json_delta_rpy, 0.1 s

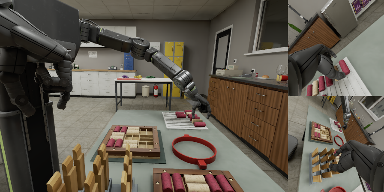R 452 -300 243, 0 0 -100, 34 94 0, 15, tips 12 20 104, 13 60 105, 5 36 62, -9 34 55, -18 32 50. L 685 286 60, 0 0 -100, -95 -32 0, 36, tips 13 -6 105, 13 -73 105, 5 -36 62, -9 -34 56, -18 -33 50. Base. Camera 652 -443 301, -33 92 -21, 94 34 2

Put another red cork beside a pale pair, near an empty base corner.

{"left": {"position": {"x": 0.8, "y": 0.7, "z": -7.9}}}
